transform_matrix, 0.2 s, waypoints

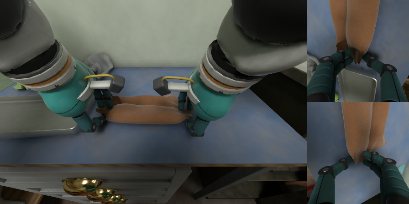R 366 -83 846, 37 0 -93, 93 0 37, 22, tips 0 -20 145, 12 19 147, -12 19 147. L 375 127 847, 39 0 -92, -92 1 -39, 21, tips 0 19 145, 12 -19 147, -12 -19 147. Base. Head 0 43. Camera 191 0 1049, 73 0 -68, 0 -100 0
right matrix: -0.005 0.927 0.374 0.366 1.000 0.005 0.002 -0.083 0.000 0.374 -0.927 0.846; gripper: 0.022; thumb: 0.000 -0.020 0.145; index: 0.012 0.019 0.147; middle: -0.012 0.019 0.147
left matrix: -0.008 -0.923 0.386 0.375 -1.000 0.009 0.000 0.127 -0.003 -0.386 -0.923 0.847; gripper: 0.021; thumb: 0.000 0.019 0.145; index: 0.012 -0.019 0.147; middle: -0.012 -0.019 0.147
base: 0.000 0.000 0.000
head: -0.001 0.749

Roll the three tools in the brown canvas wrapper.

right matrix: -0.005 0.928 0.373 0.365 1.000 0.005 0.002 -0.083 0.000 0.373 -0.928 0.844; gripper: 0.014; thumb: 0.000 -0.016 0.145; index: 0.012 0.014 0.147; middle: -0.012 0.014 0.147
left matrix: -0.008 -0.923 0.386 0.374 -1.000 0.009 -0.001 0.127 -0.003 -0.386 -0.923 0.845; gripper: 0.012; thumb: 0.000 0.014 0.145; index: 0.012 -0.014 0.147; middle: -0.012 -0.014 0.147
